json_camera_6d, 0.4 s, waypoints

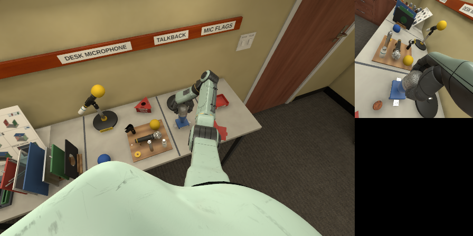R 32 -44 966, 0 57 82, -100 -3 2, 50, tips 19 21 149, 31 90 150, 8 90 150, -13 49 79. Base. Head 46 55. Camera 915, 0 -57 -82
{"arm": {"position": [0.032, -0.044, 0.966], "rotation": [-0.039, 0.819, -0.572, -0.999, -0.032, 0.023], "gripper": 0.050, "thumb": [0.019, 0.021, 0.149], "index": [0.031, 0.090, 0.150], "middle": [0.008, 0.090, 0.150], "ring": [-0.013, 0.049, 0.079]}, "base": [0.000, 0.000, 0.000], "head": [0.808, 0.967]}

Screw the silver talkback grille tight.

{"arm": {"position": [0.033, -0.045, 0.967], "rotation": [-0.508, 0.706, -0.494, -0.861, -0.418, 0.288], "gripper": 0.032, "thumb": [0.022, 0.050, 0.142], "index": [0.029, 0.074, 0.147], "middle": [0.008, 0.075, 0.146], "ring": [-0.013, 0.049, 0.074]}, "base": [0.000, 0.000, -0.001], "head": [0.808, 0.966]}
